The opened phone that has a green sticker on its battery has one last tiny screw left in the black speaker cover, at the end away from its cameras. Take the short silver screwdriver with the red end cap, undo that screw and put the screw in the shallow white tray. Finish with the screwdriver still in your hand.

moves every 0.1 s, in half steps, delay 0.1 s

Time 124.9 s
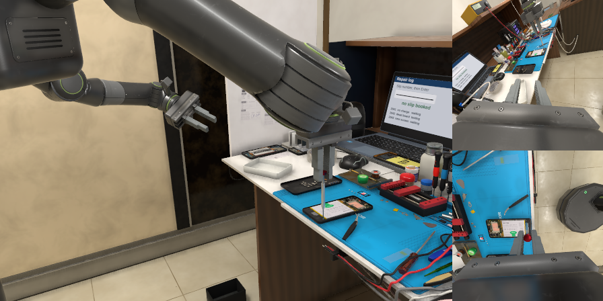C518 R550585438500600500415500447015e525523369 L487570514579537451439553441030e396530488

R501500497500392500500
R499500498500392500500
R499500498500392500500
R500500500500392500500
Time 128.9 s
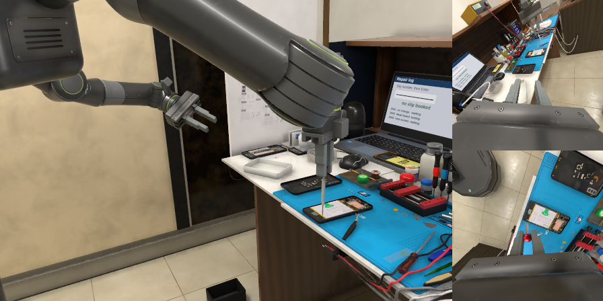C518 R551582439500600500572500569015e526522370 L487570514579537451439553441030e396530488

R499500496502604499500
R499502496501590497500
R499502496499570498500
R497500499500538500500
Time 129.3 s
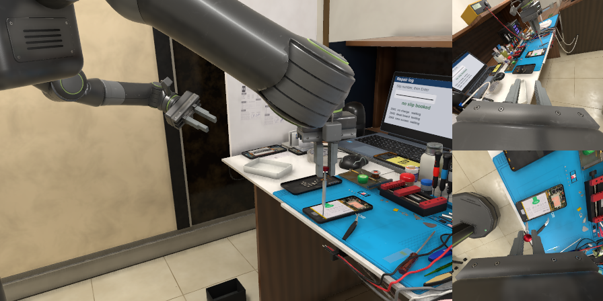C518 R551583439500600500600500504015e526522369 L487570514579537451439553441030e396530488

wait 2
R497498499500500500500
hold
R499500496
R499502496
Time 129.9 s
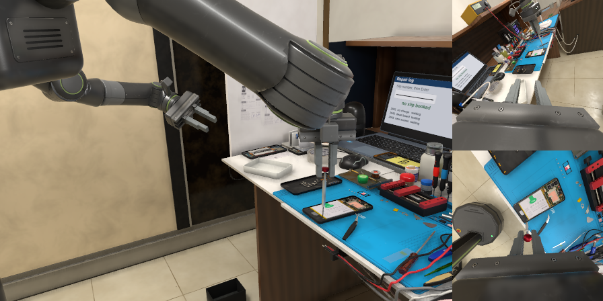C518 R551583439500600500600500493015e526522370 L487570514579537451439553441030e396530488

R499504498
R499506498
hold
hold
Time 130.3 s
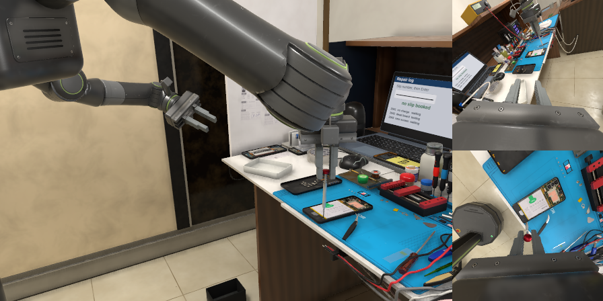C518 R551585439500600500600500493015e526523370 L487570514579537451439553441030e396530488

hold
hold
R497500499
hold
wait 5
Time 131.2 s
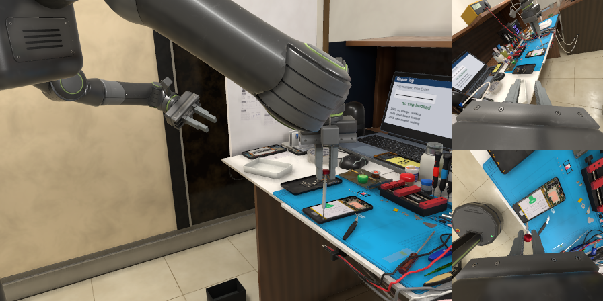C518 R551585439500600500600500493015e526523370 L487570514579537451439553441030e396530488

hold
hold
hold
hold
hold
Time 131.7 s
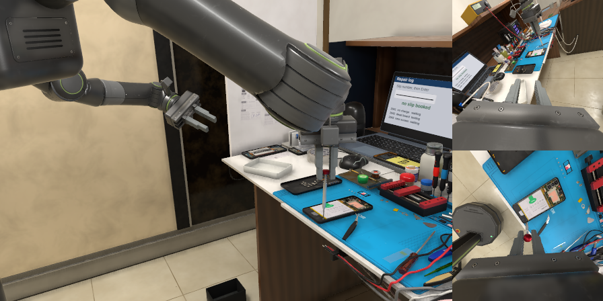C518 R551585439500600500600500493015e526523370 L487570514579537451439553441030e396530488

hold
hold
hold
hold
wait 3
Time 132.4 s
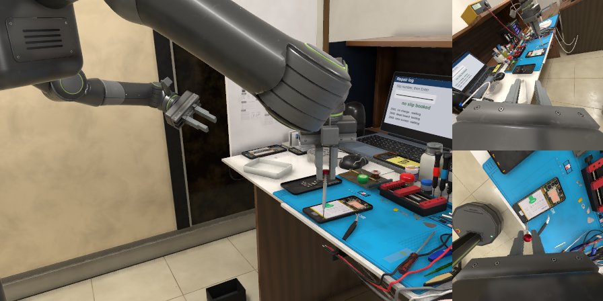C518 R551585439500600500600500493015e526523370 L487570514579537451439553441030e396530488

hold
hold
hold
hold
hold
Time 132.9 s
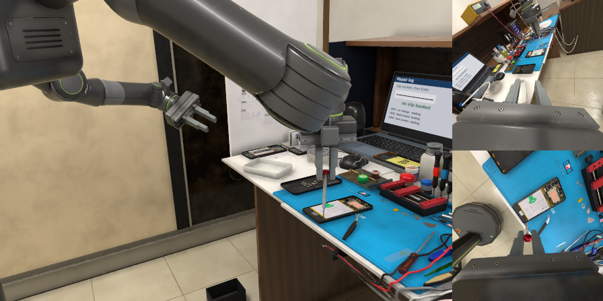C518 R551585439500600500600500493015e525523370 L487570514579537451439553441030e396530488

R497500499500474500500
R498502501500446500500
R496502501500424500500
R496502501500408500500
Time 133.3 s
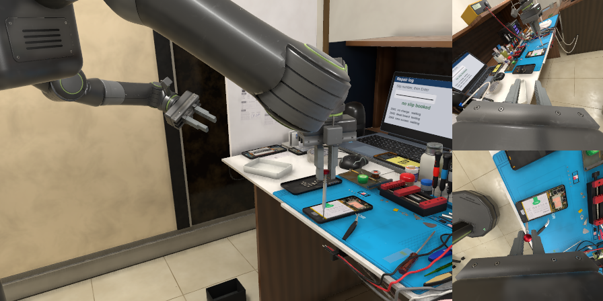C518 R551585439500600500598500520015e525524370 L487570514579537451439553441030e396530488

R496502500500400500500
R496502500500398500500
R494502500500398500500
R493502499498398501500
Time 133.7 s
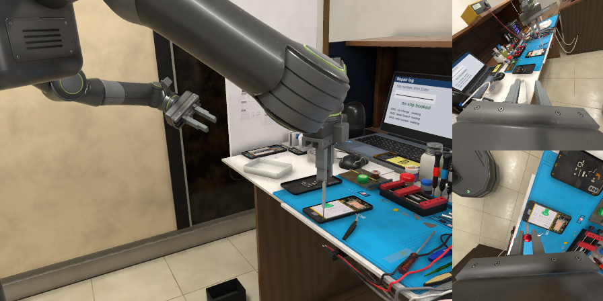C518 R551585439500600500558499581015e525524370 L487570514579537451439553441030e396530488

R495502498498398501500
R495502498499398503500
R495502498500398500500
R495502498500398500500
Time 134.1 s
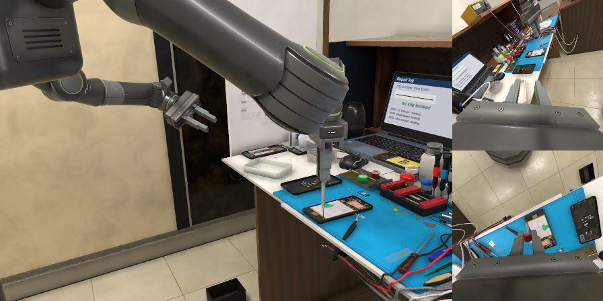C518 R550585439500600500495500600015e525524370 L487570514579537451439553441030e396530488

R497502497500398500500
R496502495501398502500
R496502495500398500500
R497502497500398500500
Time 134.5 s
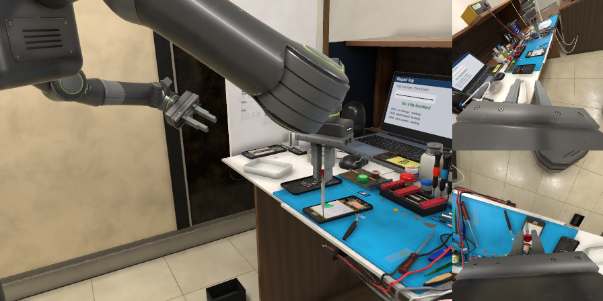C518 R550585439500600500421500561015e525524369 L487570514579537451439553441030e396530488

R497502497498398501500
R499502496498398501500
R499502496500398500500
R499502496501398502500
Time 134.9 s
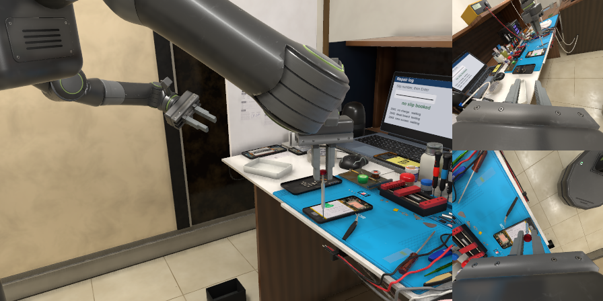C518 R550585438500600500401500489015e525524369 L487570514579537451439553441030e396530488

R499502496500398500500
R499502496500398500500
R500502496500398500500
R501502497498398501500
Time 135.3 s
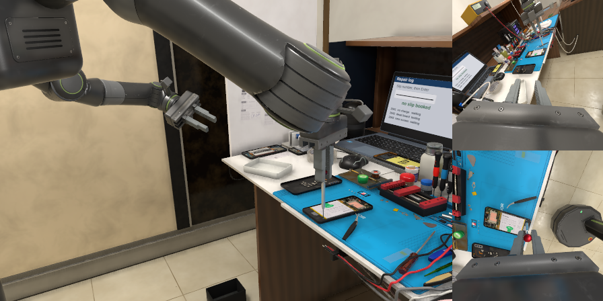C518 R550585438500600500429500430015e525523369 L487570514579537451439553441030e396530488

R501502497498398501500
R499502498500398500500
R499502498501398502500
R499502498500398500500
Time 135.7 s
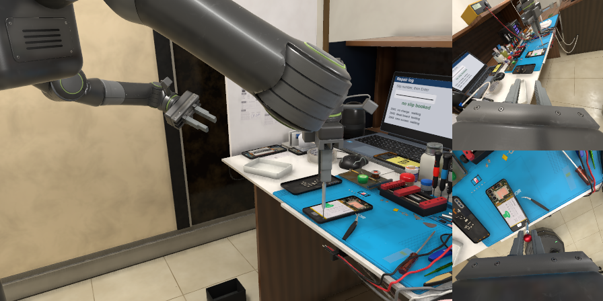C518 R550585438500600500507500400015e525523369 L487570514579537451439553441030e396530488

R502502499500398500500
R502502499498400501500
R500502500500416500500
R499502498500434500500
